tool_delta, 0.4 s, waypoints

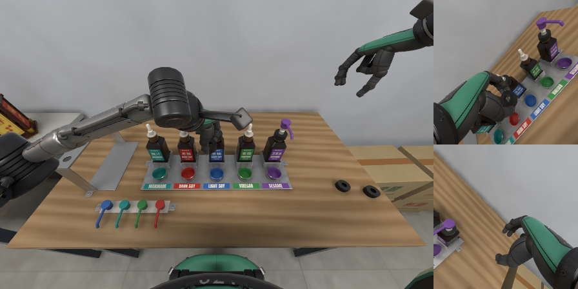R 372 184 391, 0 100 0, -21 0 98, 52, tips 15 13 124, 24 80 126, 6 80 126, -10 40 66, -21 39 59. L -20 300 280, 0 100 1, -29 1 -96, 33, tips 15 -21 125, 24 -69 125, 7 -69 125, -10 -42 56, -22 -41 51. Base. Head 0 41. Camera 518, 0 73 68, 100 0 0

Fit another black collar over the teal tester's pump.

R500500500500500500499t500500500m500500500r500500500l500500500 L382486465499499450485t504461485i497522493m499520492r500500500l501501501
